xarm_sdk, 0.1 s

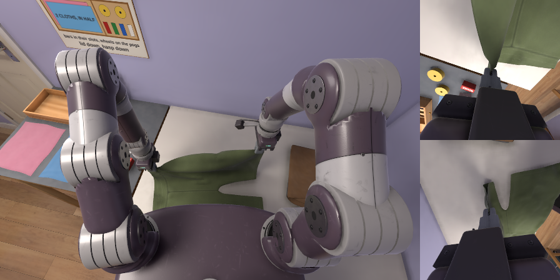R 371 -179 1025, -1 0 -100, -100 -1 1, 3. L 349 236 911, -1 0 -100, -100 -1 1, 4. Base. Head 0 58. Camera 12 0 1665, 53 0 -85, 0 -100 0
right.set_servo_cartesian([371.2, -178.8, 1025.4, 179.6, 0.1, -89.5])
right.set_gripper_position(26)
left.set_servo_cartesian([348.7, 235.8, 910.8, 179.5, -0.1, -89.6])
left.set_gripper_position(33)
base.move(0.0, 0.0, 0.0)
head.move(0.1, 57.9)

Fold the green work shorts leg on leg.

right.set_servo_cartesian([372.7, -178.9, 1024.9, 179.6, 0.1, -89.5])
right.set_gripper_position(23)
left.set_servo_cartesian([350.0, 235.9, 910.4, 179.5, 0.0, -89.6])
left.set_gripper_position(17)
base.move(-6.6, 0.0, 0.0)
